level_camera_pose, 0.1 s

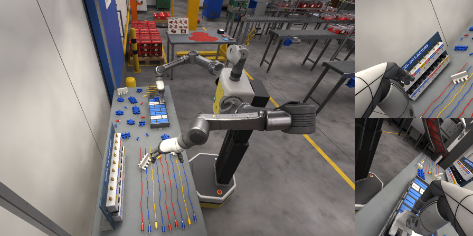R -90 948 1317, 1 100 -4, 17 -4 -98, 0, tips 17 40 134, 18 58 135, 7 49 68, -11 46 60. L -6 662 453, 0 100 0, 100 0 -8, 104, tips 9 10 133, 25 -112 135, 6 -113 135, -11 -113 131. Base. Camera 1066, 4 68 74, 100 -5 0
R477737579501600496517496402000t500500500i500500500m500500500r500500500 L499666363500600500600500492104t500500500i500500500m500500500r500500500 B500500500

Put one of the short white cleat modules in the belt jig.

R477737579500600494516494401000t502519493i503482492
